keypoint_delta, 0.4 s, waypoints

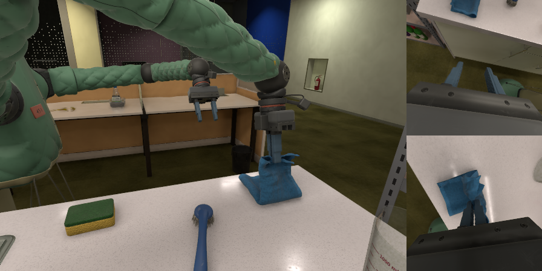R 188 253 528, 8 96 -26, 29 -27 -92, 5. L 18 226 812, 17 81 -56, -96 0 -30, 51. Camera 360, 0 34 94, 100 -1 0

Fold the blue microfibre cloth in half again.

R483557556508493468507482463 L500500501
